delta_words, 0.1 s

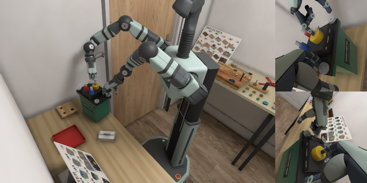R -233 716 941, 0 100 -4, 24 -4 -97, 46, tips 13 0 104, 12 80 105, 5 36 63, -9 34 55. L -130 761 866, 0 100 0, 99 0 13, 45, tips 13 0 105, 13 -79 105, 5 -37 62, -8 -34 55. Base. Camera 974, 4 65 76, 100 -6 0

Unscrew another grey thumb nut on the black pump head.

R down 13 away 1 tipaway 2 close 3t500500500i501493501m500501500r500500500 L left 1 tipaway 0 close 1t500500499i500502500m500500499r500500500 B500500500
